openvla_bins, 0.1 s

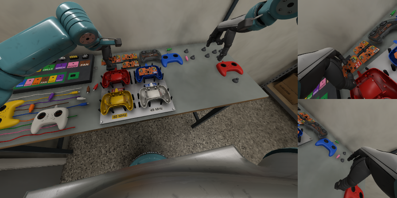R 278 -207 422, 0 50 86, -19 -85 50, 56, tips 15 -1 124, 15 95 126, 6 44 74. L -181 -179 471, 0 50 87, 19 85 -49, 20, tips 17 -22 107, 17 -70 108, 6 -44 66. Base. Camera 400, 0 -50 -86

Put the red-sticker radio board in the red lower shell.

128 128 128 128 128 128 149 128 128 128 128 128 128 128 128 128 133 141 126 127 128 128 12 128 128 128 128 128 128 128 128 128 128 128 128
